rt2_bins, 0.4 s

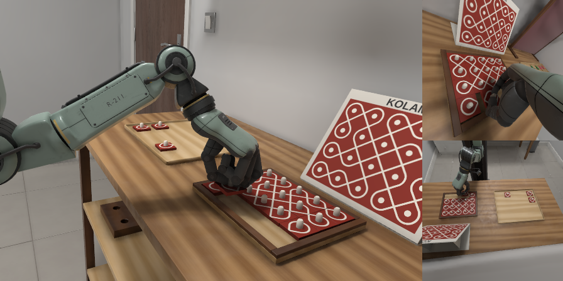R 469 -218 44, 0 1 -100, 49 -87 0, 0, tips 22 43 127, 24 69 130, 8 54 76, -13 51 67. Base. Camera 13 -619 340, 66 68 -31, 73 -68 7

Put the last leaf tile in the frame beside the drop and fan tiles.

0 129 127 121 122 132 130 255 128 128 128 128 128 128 128 128 128 128 128 128 128 128 128
